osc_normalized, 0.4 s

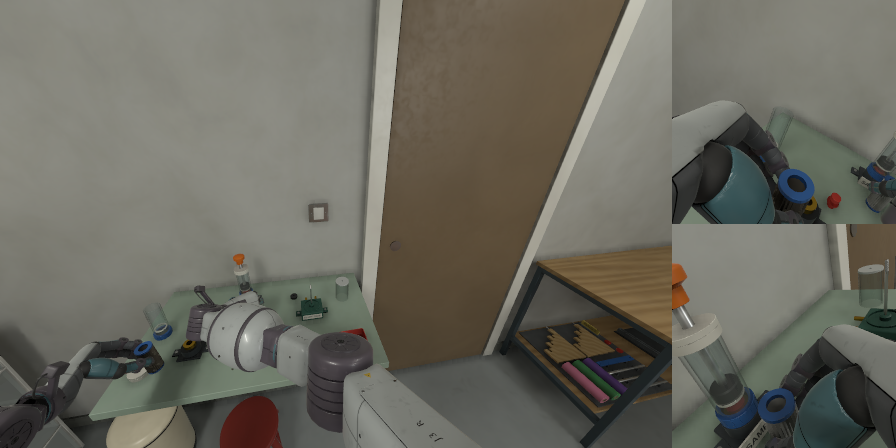R 801 392 57, 60 40 -70, 56 -83 0, 34, tips 21 29 153, 30 84 155, 6 84 155. L 514 524 154, 63 -44 -63, -58 -81 -1, 28, tips 21 -32 153, 30 -82 154, 6 -78 155. Camera 151 4 707, 91 4 -42, 4 -100 0

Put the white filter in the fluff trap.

[0.000, 0.000, 0.000, 0.000, 0.000, 0.000, 0.71, 0.007, 0.038, -0.011, 0.000, -0.020, -0.010, 0.000, -0.007, -0.004, 0.000, 0.000, 0.000, 0.000, 0.000, 0.000, 0.78, 0.000, 0.000, 0.000, 0.000, 0.000, 0.000, 0.000, 0.000, 0.000]
